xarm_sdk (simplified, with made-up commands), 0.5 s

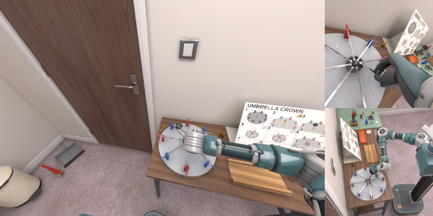R 465 -57 86, 1 0 -100, 81 -59 1, 0, tips 15 39 124, 23 54 125, 6 53 125, -10 42 56, -22 42 51. Base. Camera 132 26 637, 70 26 -67, 34 -94 0
arm.set_servo_cartesian([464.7, -57.1, 85.9, 179.3, -0.5, 53.8])
arm.set_gripper_position(0)
arm.move_thumb(15.3, 38.7, 123.9)
arm.move_index(23.4, 54.0, 125.0)
arm.move_middle(6.3, 53.5, 125.4)
arm.move_ring(-9.7, 42.4, 55.8)
arm.move_little(-21.9, 42.0, 50.6)
base.move(0.0, 0.0, 0.0)

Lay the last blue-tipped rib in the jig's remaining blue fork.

arm.set_servo_cartesian([465.1, -59.6, 73.5, 179.3, 0.5, 57.0])
arm.set_gripper_position(5)
arm.move_thumb(17.2, 53.8, 118.5)
arm.move_index(21.7, 46.0, 121.9)
arm.move_middle(5.6, 45.7, 121.7)
arm.move_ring(-9.8, 42.6, 55.7)
arm.move_little(-21.3, 41.2, 51.3)
base.move(0.0, -0.2, 0.0)
